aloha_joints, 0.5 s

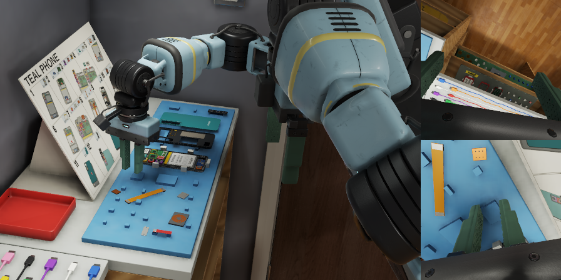R joints 124 52 -96 95 -87 88 -12, 540 -305 52, -1 0 -100, 82 -57 -1, 22. L joints 160 40 -82 114 -46 106 -97, 331 157 334, 0 0 -100, 0 100 0, 110. Torso joints 377. Base. Camera 538 923 744, -12 -88 -45, -99 10 7
[2.788, 0.695, -1.424, 1.995, -0.800, 1.845, -1.687, 1.00, 2.156, 0.903, -1.668, 1.664, -1.517, 1.535, -0.211, 0.20, 0.377, 0.000, 0.000, 0.000]

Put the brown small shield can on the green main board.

[2.789, 0.695, -1.423, 1.995, -0.799, 1.845, -1.686, 1.00, 2.129, 0.734, -1.681, 1.529, -1.531, 1.495, -0.007, 0.20, 0.377, 0.000, 0.000, 0.000]
